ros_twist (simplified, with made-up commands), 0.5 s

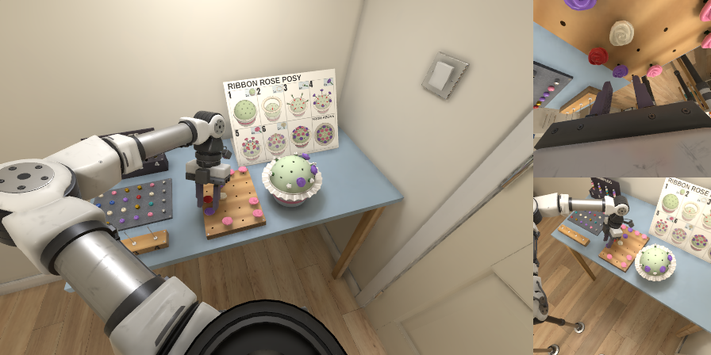R 643 163 854, -46 10 -88, -22 -97 0, 36. Base. Camera 250 -1 1376, 69 -1 -72, -1 -100 0

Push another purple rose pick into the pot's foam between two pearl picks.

twist: {linear: {x: -0.001, y: 0.003, z: -0.010}, angular: {x: 0.00, y: 0.00, z: -0.01}}
gripper: {position: 0.036}
cmd_vel: {linear: {x: 0.000, y: 0.000}, angular: {z: 0.000}}
